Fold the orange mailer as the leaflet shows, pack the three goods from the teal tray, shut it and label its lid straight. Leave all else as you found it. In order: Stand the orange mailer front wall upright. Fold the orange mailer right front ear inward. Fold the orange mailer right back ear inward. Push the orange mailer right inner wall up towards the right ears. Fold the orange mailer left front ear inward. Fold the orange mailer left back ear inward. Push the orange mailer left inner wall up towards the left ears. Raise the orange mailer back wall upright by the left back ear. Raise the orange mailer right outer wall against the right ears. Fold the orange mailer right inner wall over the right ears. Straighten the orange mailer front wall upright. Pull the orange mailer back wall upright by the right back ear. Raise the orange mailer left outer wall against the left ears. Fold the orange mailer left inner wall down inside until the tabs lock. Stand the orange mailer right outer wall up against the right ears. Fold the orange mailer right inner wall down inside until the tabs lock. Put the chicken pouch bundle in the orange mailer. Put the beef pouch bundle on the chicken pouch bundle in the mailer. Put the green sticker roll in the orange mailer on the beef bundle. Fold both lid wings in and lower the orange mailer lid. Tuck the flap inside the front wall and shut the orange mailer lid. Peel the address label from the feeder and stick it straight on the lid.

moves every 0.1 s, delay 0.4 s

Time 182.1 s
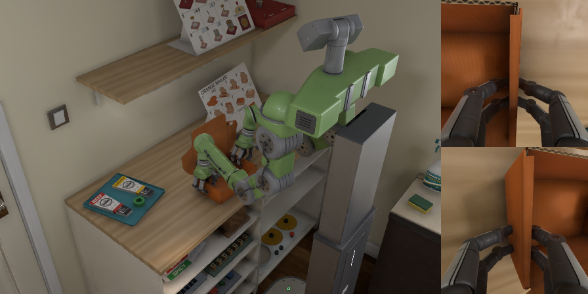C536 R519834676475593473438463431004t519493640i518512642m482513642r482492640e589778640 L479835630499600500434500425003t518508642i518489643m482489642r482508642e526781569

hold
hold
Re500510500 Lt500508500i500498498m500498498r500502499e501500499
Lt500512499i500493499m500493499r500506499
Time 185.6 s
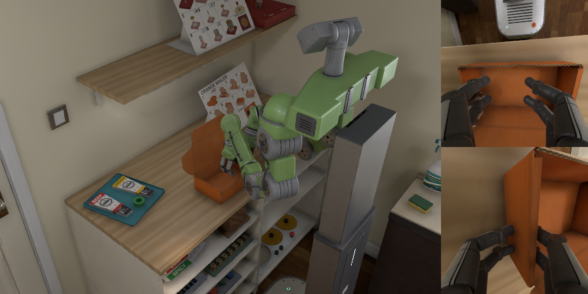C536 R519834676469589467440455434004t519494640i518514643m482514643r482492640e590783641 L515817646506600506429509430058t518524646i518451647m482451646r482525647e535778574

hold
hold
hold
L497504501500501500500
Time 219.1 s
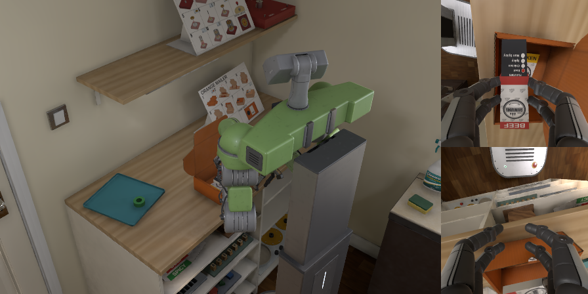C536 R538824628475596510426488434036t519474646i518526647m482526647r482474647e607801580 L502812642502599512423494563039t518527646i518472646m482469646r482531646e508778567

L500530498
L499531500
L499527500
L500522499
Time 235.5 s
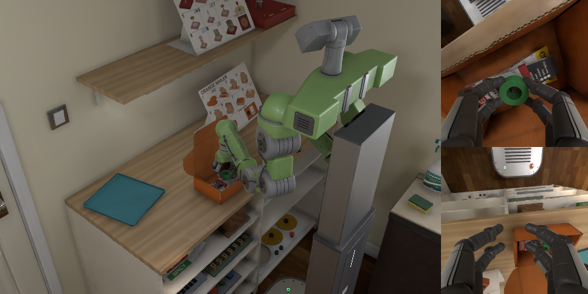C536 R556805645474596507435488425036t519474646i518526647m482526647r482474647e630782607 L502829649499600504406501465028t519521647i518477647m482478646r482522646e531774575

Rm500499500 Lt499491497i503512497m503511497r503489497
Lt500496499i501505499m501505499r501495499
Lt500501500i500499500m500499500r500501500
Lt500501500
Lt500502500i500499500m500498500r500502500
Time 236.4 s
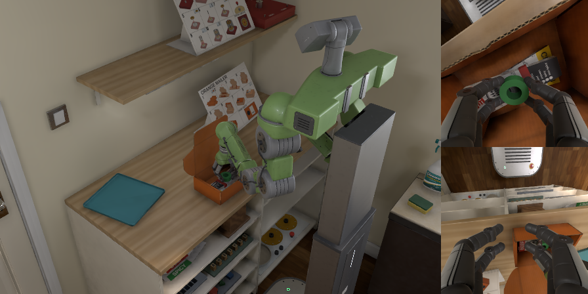C536 R556805645474596507435488425036t519474646i518526647m482525647r482474647e630782607 L502830649499600505406501465032t519523647i518475647m482476647r482525647e531775575

Li500495500r500506500
hold
hold
R499500499500499500500 L500498499
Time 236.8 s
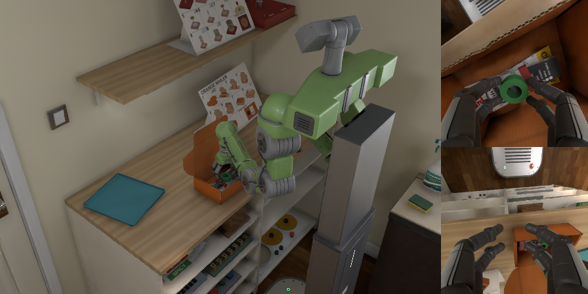C536 R556804645474596507435488425036t519474646i518526647m482525647r482474647e630782607 L502830649499600505406501465050t518533647i518467647m482468647r482533647e531775575

R486505506503490501500e491502505 L500481499
R470512514506478502500e479505512 L500460498499500501500e499494501
R460511518508471502500 L500454489496505503500
R459507519508469502500 L501463476491511506500
R461496521507469500500 L500471460487515508500
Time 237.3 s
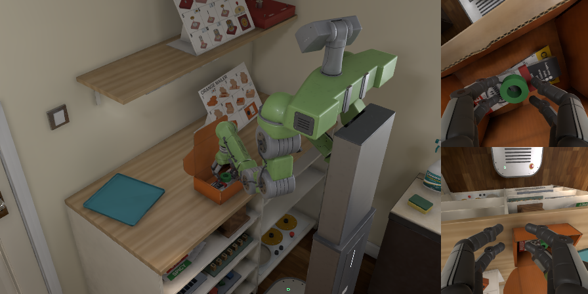C536 R554805646473596507439488422036t519474646i518526647m482525647r482474647e629783608 L502827649499600505406501465053t518535647i518465647m482465647r482535647e531774575

R464486524505470498500 L497475447487516508500
R470472529503471495500 L489474447492516506500
R475460534502473494500 L480473455498515503500
R477455538503473494500 L470472468503515499500
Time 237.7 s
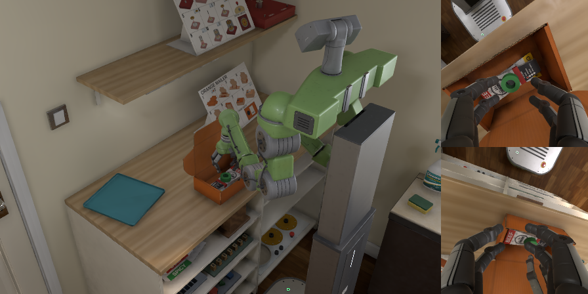C536 R538808655469595504477497403036t519474646i518526647m482525647r482474647e615785616 L502811640491600496403490477053t518535647i518465647m482465647r482535647e533768572

R477458539503471494500 L463471481507516496500
R477465539505470497500 L460470495508520495500
R477472538506469500500 L462472507507525496500
R477480538507469502500 L463474516507527497500
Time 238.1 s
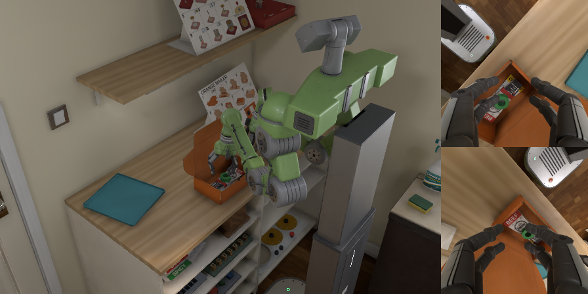C536 R526794668477597496517500401036t519474646i518526647m482525647r482474647e593772631 L494800622485599495401485500053t518535647i518465647m482465647r482535647e536763559

R477484537507469503500 L462475520507528497500
R483490527505476503500 L460476523507528497500
R492495512503488502500 L458479527507528497500
L467484521505521498500
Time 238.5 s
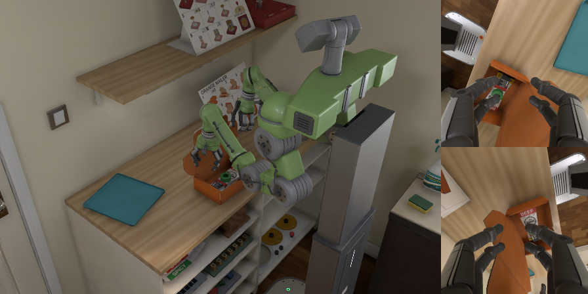C536 R516782684482598494557505418036t519474646i518526647m482525647r482474647e580755643 L478789624493599510405491531053t518535647i518465647m482465647r482535647e528757563

L485491509
R501499498
L503499499501500501500
L502499499501500501500
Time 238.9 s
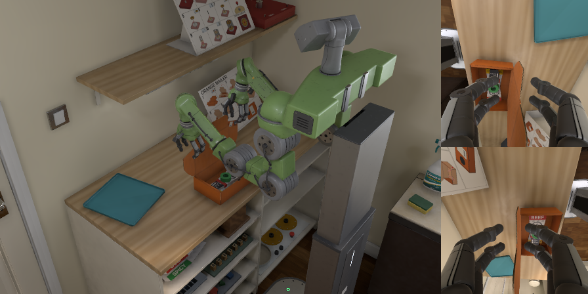C536 R511780691481598494573510432036t519474646i518526647m482525647r482474647e575752649 L462781634504598519423491563053t518535647i518465647m482465647r482535647e513747573

hold
R500500500
hold
hold
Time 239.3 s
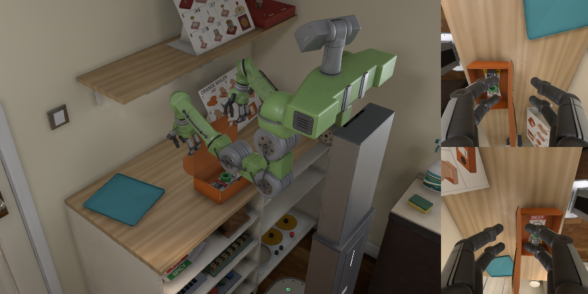C536 R511780691481598494573510432036t519474646i518526647m482525647r482474647e575752648 L461780634504598520424490564053t518535647i518465647m482465647r482535647e512747573

R501499499
hold
hold
hold
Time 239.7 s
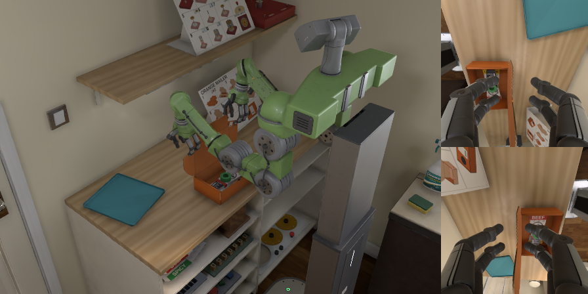C536 R511780691481598494573510432036t519474646i518526647m482525647r482474647e575752648 L461780635504598520424490564053t518535647i518465647m482465647r482535647e512747573

R500502499m500499500r500501500 Lt500499500i500501500m500501500r500499500
R500511499t500505500i500495500m500495500r500505500 L501505499t500495500i500506500m500505500r500495500e500499500
R501520499 L501509499
R502524499500499501500t500505500i500495500m500495500r500505500 L501512498t500495500i500506500m500505500r500495500
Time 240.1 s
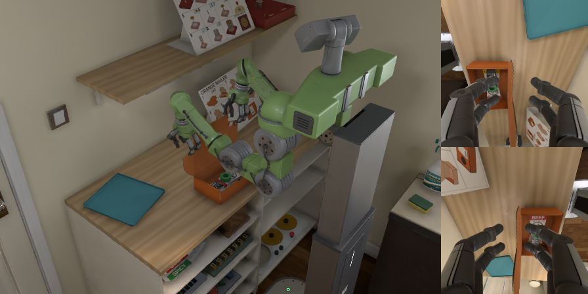C536 R511780691481598494573510432036t519474646i518526647m482525647r482474647e575752649 L461780634504598520424490564053t518535647i518465647m482465647r482535647e512747573

R502522499t500505500i500495500m500495500r500505500 L501511498t500495500i500506500m500505500r500495500
R501519498t500505500i500495500m500495500r500505500 L501511499t500495500i500506500m500505500r500495500
R501516498501500500500t500505500i500495500m500495500r500505500 L501510499t500494500i500506500m500505500r500495500
R501511498t500505500i500495500m500495500r500505500 L500510498500501501500t500495500i500506500m500505500r500495500
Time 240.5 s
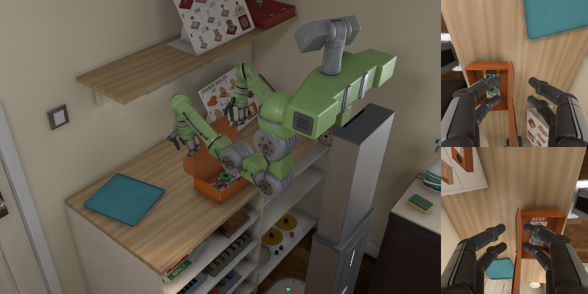C536 R511787691480598494573511433026t519479646i518521647m482521647r482479647e576757648 L461783634504598520424490564043t518530647i518471647m482470647r482531647e513748573

R501507499t500505500i500495500m500495500r500505500 L501510498t500495500i500506500m500505500r500495500
Rt500505500i500495500m500495500r500505500 L501509499t500495500i500506500m500505500r500495500
Rt500505500i500495500m500495500r500505500 L501508499t500495500i500506500m500505500r500495500
Rt500505500i500495500m500495500r500505500 L501507499t500495500i500506500m500505500r500495500
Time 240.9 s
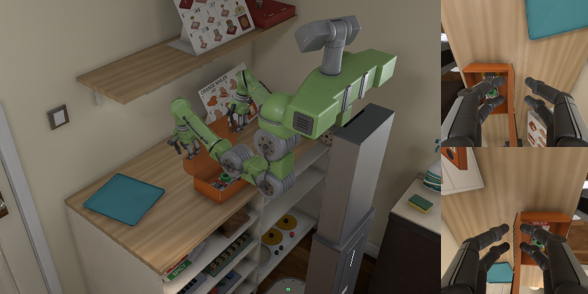C536 R511794691480598495573511433014t519485646i518516647m482515647r482485647e577762647 L461788634503598520424489564029t518523647i518478647m482475647r482525647e513751572

Rt500505500i500495500m500495500r500505500 L501507499t500495500i500506499m500505500r500495500
Rt500504500i500495500m500499500r500506500 L501506499t500495500i500506499m500505500r500495500
Rt500505498i500492497m500492497r500507497 L501505499t500495500i500506500m500505500r500495500
Rt500514492i500478488m500477488r500520488 L500503499t500495500i500505500m500505500r500495500
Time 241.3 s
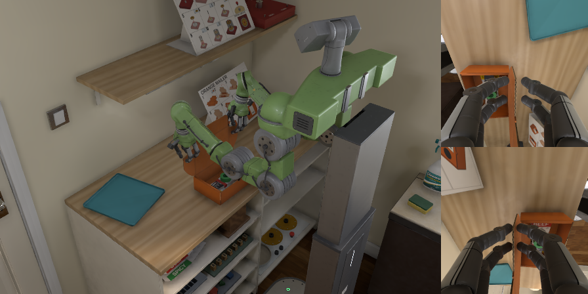C536 R511795691480598495573511433002t519492647i518510647m482510647r482490647e577762647 L461792634503598520425489565016t518517647i518485647m482481647r482519647e514753572

Rt500523485i500466477m500466477r500532478 L500502499t500495500i500505500m500505500r500495500
Rt500525484i500464475m500464475r500534476 L500501499t500495500i500505500m500505500r500495500
Ri500465476 L501501499t500499500i500501500m500505500r500495500
Lt500500499m500505500r500495500
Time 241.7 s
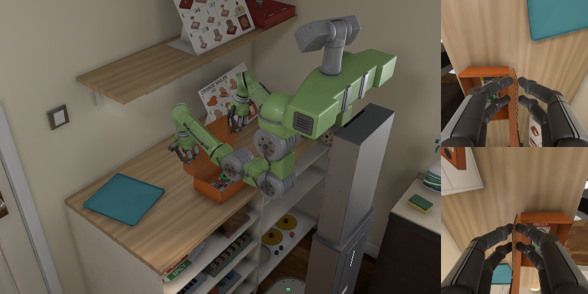C536 R511795691480598495573511433000t519494647i518508647m482508647r482494646e577762647 L461794634503598520425489565003t518511647i518491647m482487647r482513647e514754571

Lt500497498i500504498m500502499r500498499
Rm500466477 Lt500487494i500518491m500514492r500485492
Lt500478489i500530482m500527483r500472483
R502499498500504500500 L502500498500496500500t500472484i500538474m500534476r500465476
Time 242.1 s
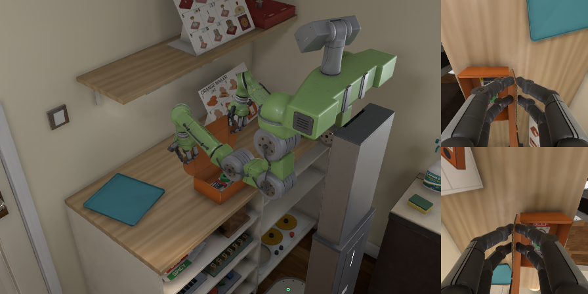C536 R511795691480598494573511433000t519495646i518507646m482507646r482494646e577762647 L461794634503598520425489565001t518509647i518492648m482492647r482509647e514754571

R503499497500508500500 L504499497500491500500m500533477
R504499496500510500500 L505499496500488500500t500474484
R504498496500510500500 L505499496500488500500
R504499496500511499500 L504499497500488499500
R503499496499511499500 L504499497500489499500
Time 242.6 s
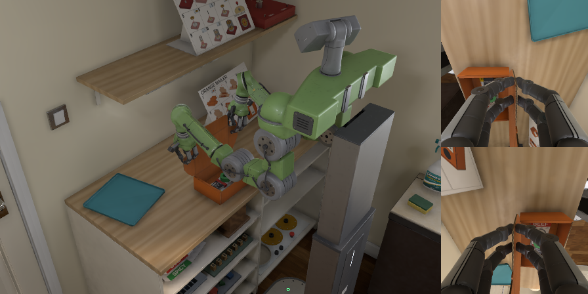C536 R511795691480598495571511430000t519495646i518507646m482507646r482494646e578763646 L461795634502598520422489562000t518507646i518494646m482494645r482506646e515755571

R503499496499511500500 L504500497500489500500
R503499496500512500500 L504499497500489500500
R503499495500512500500 L505499497500488499500
R503498495499511500500 L505499498500488499500
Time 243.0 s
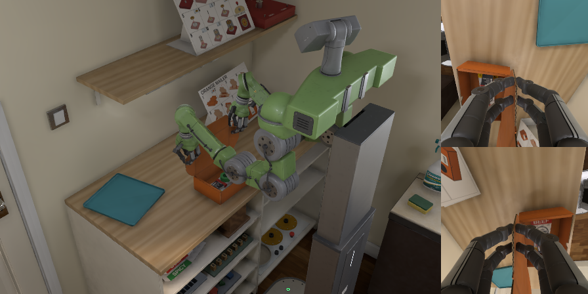C536 R513795689481598498560510421000t519495646i518507646m482507646r482494646e579764645 L463795633500598519413490548000t518507646i518495646m482494645r482506646e517757570

R503499495499511500500 L505499498500489499500
R502499496500511500500 L505500498500489499500
R501499495499512499500 L505500498500488499500
R502499495499512499500 L505499499500488500500
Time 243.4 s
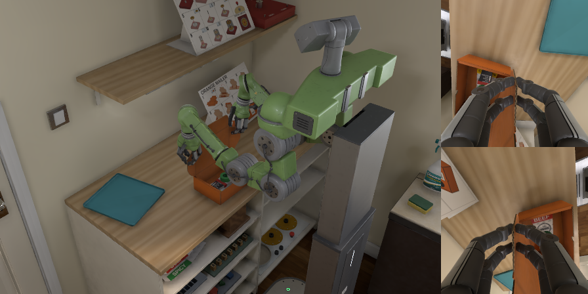C536 R513795688481598501546510412000t519495646i518507646m482507646r482495646e580766643 L464795632497598519406491533000t518507646i518495646m482493645r482506646e519758569

R502499495499511500500 L505499499500489500500
R502499495500511500500 L505499499500489499500
R501499495500511500500 L505499499500489499500
R501499495499512500500 L505499499501489499500
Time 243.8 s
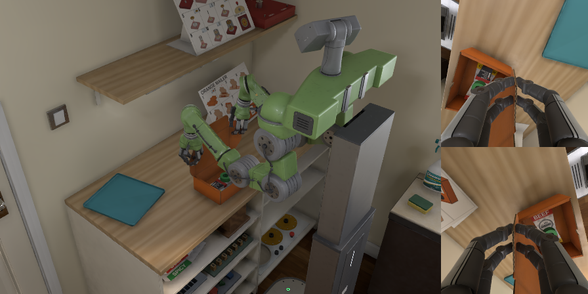C536 R514795687482598503531508405000t519495646i518507646m482507646r482495646e580767642 L466795631495598518402492517000t518507646i518495646m482494645r482506646e521760568

R501499495499512500500 L505499499501488499500
R501499494499511500500 L505499499500488499500
R501499494499511500500 L505499499500489499500
R501499495499511501500 L504499500501489500500
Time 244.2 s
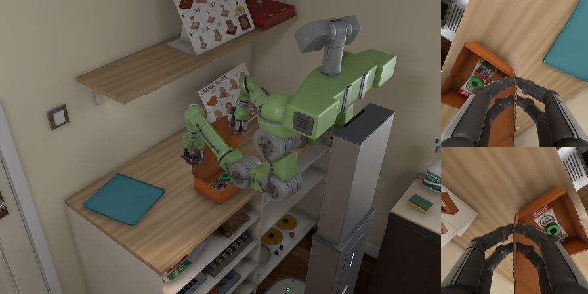C536 R514795685483598505516508402000t519495646i518507646m482507646r482494646e581768640 L468795631493598516400492502000t518507646i518495646m482494645r482506646e522761568

R501499495499511501500 L505500500501489500500
R500499495500511500500 L505500500500489499500
R500499495500511500500 L505499500500489499500
R500499495499511501500 L504499500501488499500
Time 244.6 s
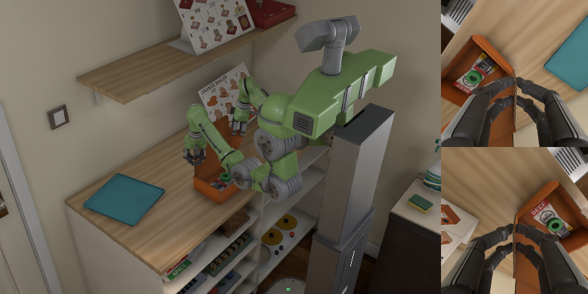C536 R515795683484598507500507400000t519495646i518507646m482507646r482495646e581769639 L469795631491598515401493486000t518507646i518495646m482494645r482506646e523762568

R500499495499512501500 L505499500501488499500
R500499495499512500500r500532478 L505499500501489499500
R500499495499511500500 L505500501501489500500
R499499495499511501500 L504500501501489500500
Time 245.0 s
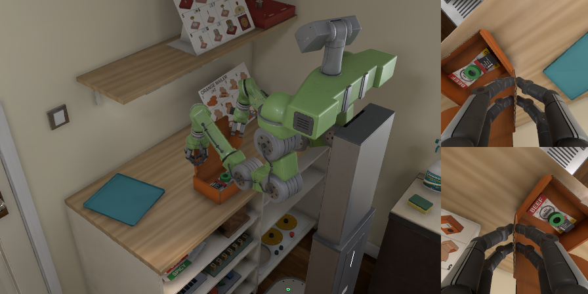C536 R515795682484598509484506401000t519495646i518507646m482507646r482494646e581770638 L471795631489598514405494470000t518507646i518495646m482494645r482506646e524763568

R499499495500511501500 L504499501501489499500
R499499496500511500500 L504499501501489499500
R499499496499511500500 L504499501501488499500
R499499496499511501500 L504499502501488500500
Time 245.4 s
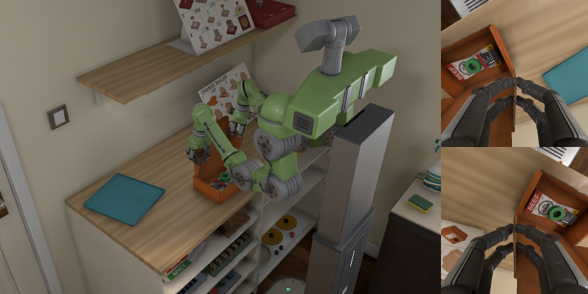C536 R514795680486598510468505405000t519495646i518507646m482507646r482494646e580771637 L472795632488598513411495455000t518507646i518495646m482494645r482506646e525764569

R499499495499511501500 L504499502501489500500
R499499495499512501500 L504499501501489500500
R499499495499512501500 L504499501501489499500
R499499496500511501500 L504500502501489499500
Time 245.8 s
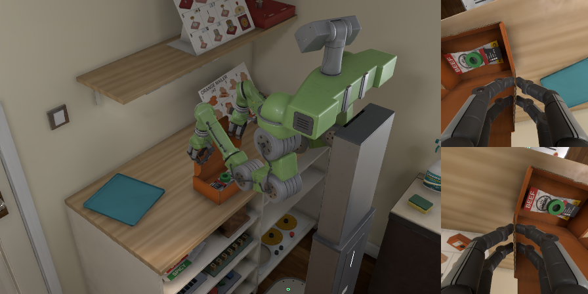C536 R514795679487598511454504412000t519495646i518507646m482507646r482495646e580771637 L474795633487598511419496441000t518507646i518495646m482493645r482506645e525764569

R498499496500511501500 L503500502501489499500
R499499496500511501500 L504500501502489501500
R505502493504507505500 L508502496506493505500
R511505489508502510500e510513493 L512506490509497510500e521521473
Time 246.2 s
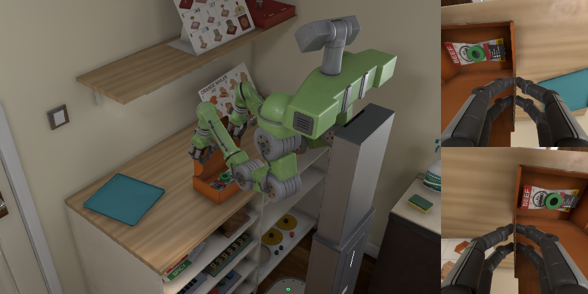C536 R513795677488598513439503420000t519495646i518507646m482507646r482495645e579772636 L475795634486599510430497429000t518507646i518494646m482493645r482506645e525765570

R515507486511500513500 L515508486511500512500
R516508486512500514500 L515509486512500513500
R514509487511500513500 L514510487512500513500
R512511489511500512500 L512511489512500513500
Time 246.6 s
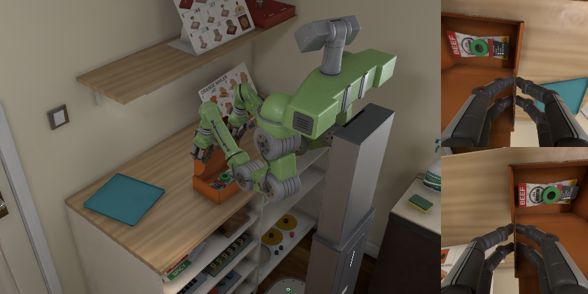C536 R513796676484597518431502428000t519495646i518507646m482507646r482495645e583777633 L477796634481597513439498421000t518507646i518494646m482493645r482506645e530770566

R511513490511501513500 L511513490512500512500
R511514490511501513500 L511513490512500512500
R512514490511500513500 L512513490512499513500
R511515491511500513500 L511514490512499513500
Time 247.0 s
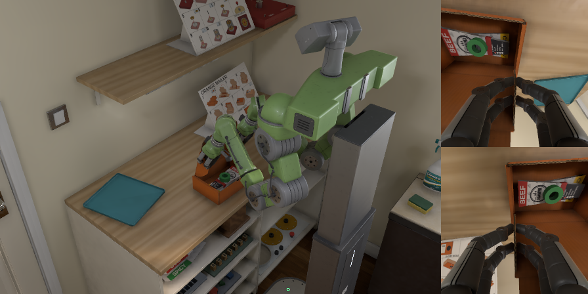C536 R519799671467589532431500428000t519495646i518507646m482507646r482495645e600787623 L482799629463589528439500421000t518507646i518494646m482493645r482506645e541779549

R511516492511500513500 L510514491512500513500
R510517492512500513500 L509515492512500513500
R509518493512501513500i500465475r500531480 L508516493512500513500
R507517494511500512500 L507516494511500513500
